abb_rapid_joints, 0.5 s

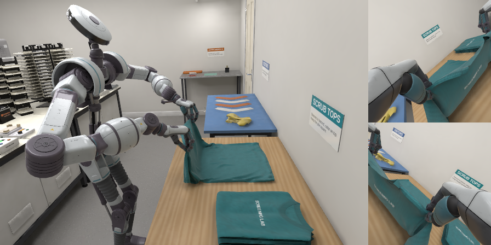R joints 33 70 -48 136 18 -46 55, 532 -203 210, 32 13 -94, 87 35 34, 0, tips 21 49 154, 31 65 156, 4 59 153. L joints 56 74 -73 137 12 -45 67, 530 199 214, 32 -13 -94, -87 35 -35, 0, tips 18 -50 153, 30 -62 155, 4 -61 154. Torso joints 559. Base. Camera 683 -1318 763, -13 93 -35, 99 11 -7
T_ROB_R: MoveAbsJ [33.4,70.0,-48.1,135.8,18.2,-46.0,55.0], vmax, fine, tool0;
T_ROB_R: g_MoveTo 0.0;
T_ROB_R: Set_thumb [21.1,48.9,153.5];
T_ROB_R: Set_index [31.1,64.6,155.6];
T_ROB_R: Set_middle [3.7,59.1,153.3];
T_ROB_L: MoveAbsJ [55.8,73.6,-73.2,136.6,12.0,-45.0,67.3], vmax, fine, tool0;
T_ROB_L: g_MoveTo 0.0;
T_ROB_L: Set_thumb [18.4,-49.6,153.2];
T_ROB_L: Set_index [30.0,-61.6,154.6];
T_ROB_L: Set_middle [4.0,-61.4,153.8];
Set_torso [558.6];
Set_base [0.0,0.0,0.0];

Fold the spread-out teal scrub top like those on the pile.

T_ROB_R: MoveAbsJ [32.3,70.1,-48.1,136.0,16.9,-45.7,55.7], vmax, fine, tool0;
T_ROB_R: g_MoveTo 0.6;
T_ROB_R: Set_thumb [26.0,85.9,135.4];
T_ROB_R: Set_index [27.8,36.7,142.3];
T_ROB_R: Set_middle [6.9,50.2,148.2];
T_ROB_L: MoveAbsJ [54.7,73.8,-73.4,136.8,10.6,-44.9,67.9], vmax, fine, tool0;
T_ROB_L: g_MoveTo 0.6;
T_ROB_L: Set_thumb [26.5,-86.7,136.0];
T_ROB_L: Set_index [27.9,-36.9,142.6];
T_ROB_L: Set_middle [7.0,-51.0,148.1];
Set_base [-0.1,0.0,0.0];
